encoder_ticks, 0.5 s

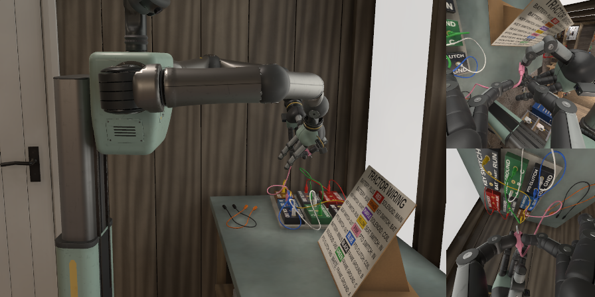R joints 93 -2 -96 66 -46 17 -38, 577 255 277, 0 64 -77, -91 -32 -27, 5, tips 0 -15 129, 23 91 138, 0 8 131, -23 91 138. L joints 110 69 -116 91 -49 49 -140, 558 297 313, 9 -77 -64, 0 -64 77, 21, tips 0 20 145, 23 -102 130, 0 -19 147, -23 -100 131. Torso joints 858. Base. Camera 363 -1385 606, -4 98 -19, 100 5 1
3107,2020,952,2801,1522,2246,1613,5,0,-15,129,23,91,138,0,8,131,-23,91,138,3295,2830,732,3086,1488,2600,461,21,0,20,145,23,-102,130,0,-19,147,-23,-100,131,858,0,0,2048

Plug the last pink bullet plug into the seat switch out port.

3108,2020,953,2802,1522,2245,1614,0,0,-12,128,23,91,138,0,4,128,-23,91,138,3247,2791,742,3072,1539,2584,472,21,0,21,145,23,-103,129,0,-18,146,-23,-104,128,858,0,0,2048
